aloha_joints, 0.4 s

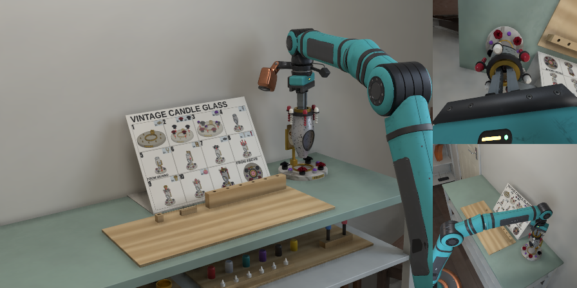R joints 5 21 67 0 92 -46, 865 -76 1014, 0 0 -100, -65 76 0, 10. Camera -759 833 1424, 90 -34 -27, -36 -93 -4
[0.094, 0.369, 1.167, -0.001, 1.600, -0.797, 0.09]

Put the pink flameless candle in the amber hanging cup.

[0.102, 0.379, 1.038, 0.000, 1.719, -0.805, 0.09]
